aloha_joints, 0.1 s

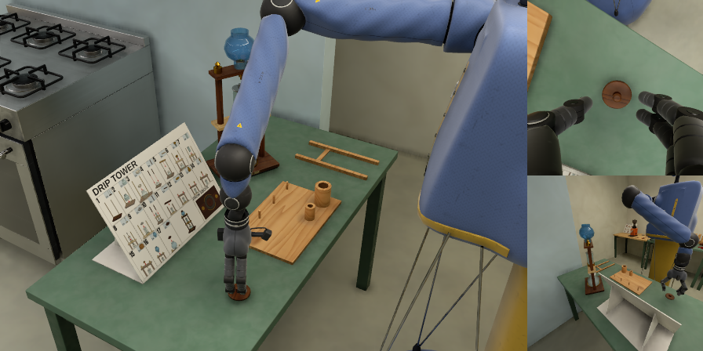R joints 93 -11 -122 94 -57 1 82, 568 262 70, 0 0 -100, -38 92 0, 70, tips 0 -47 176, 15 46 178, -15 45 178. Torso joints 748. Base. Camera 11 1191 1136, 38 -73 -57, -89 -46 0
[1.619, -0.198, -2.132, 1.641, -1.003, 0.010, 1.436, 0.46, 0.000, -0.047, 0.176, 0.015, 0.046, 0.178, -0.015, 0.045, 0.178, 0.748, 0.000, 0.000, 0.000]

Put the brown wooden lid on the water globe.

[1.619, -0.198, -2.132, 1.641, -1.003, 0.010, 1.436, 0.44, 0.000, -0.044, 0.176, 0.015, 0.043, 0.178, -0.015, 0.042, 0.178, 0.748, 0.000, 0.000, 0.000]
